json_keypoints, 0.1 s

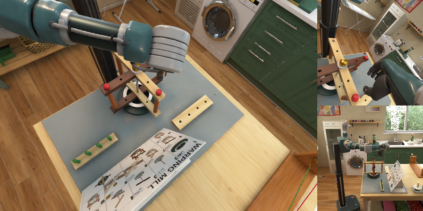R 490 -300 317, 0 0 -100, -19 98 0, 33, tips 15 23 124, 21 71 125, 4 71 125, -13 68 122, -27 68 110. Base. Camera 584 -604 726, -11 41 -91, 89 44 9
{"arm": {"points": [489.1, -300.2, 436.9, 494.8, -326.3, 316.9, 484.5, -274.1, 316.9], "thumb": [15.0, 23.0, 124.1], "index": [21.1, 71.1, 125.3], "middle": [4.0, 71.3, 125.4], "ring": [-12.5, 67.9, 121.7], "little": [-27.2, 68.4, 109.5]}, "base": [0.0, 0.0, 0.000]}

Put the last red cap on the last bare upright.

{"arm": {"points": [476.8, -249.4, 425.5, 485.2, -275.3, 305.5, 468.4, -223.5, 305.5], "thumb": [15.1, 22.2, 124.1], "index": [21.0, 71.9, 125.2], "middle": [4.1, 71.9, 125.3], "ring": [-12.5, 71.9, 121.4], "little": [-27.2, 74.0, 109.5]}, "base": [0.1, 0.2, 0.000]}
